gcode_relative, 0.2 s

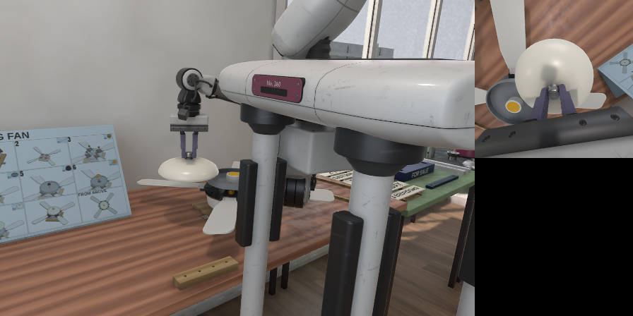R 553 157 224, 0 0 -100, 28 96 0, 21. Base. Camera -446 485 490, 87 -43 -25, -43 -90 4

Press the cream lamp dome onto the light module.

G91 G1 X6.9 Y-46.1 Z-0.1 A0.0 B0.0 C0.0 S0.5
